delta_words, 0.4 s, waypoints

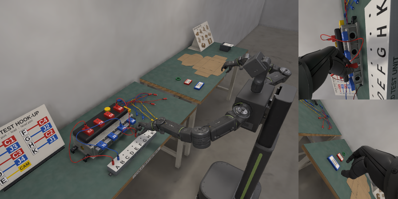R 648 901 1697, -17 95 27, -92 -26 31, 15, tips 12 20 105, 13 59 105, 6 37 63, -8 34 55, -18 33 50. L -76 1024 1061, -71 62 -33, 46 6 -88, 2, tips 13 -29 104, 13 -51 106, 5 -38 52, -8 -36 47, -18 -35 43. Base. Camera 1137, 0 58 82, 100 -1 0

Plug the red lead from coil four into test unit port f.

R right 1 away 1 close 1t500499500i500500500m500500500r500500500l500500500 L right 1 down 24 tipnear 2 cw 2 tipleft 1 close 2t501489496i502514495m500500500r501501501l501501501 B500500500
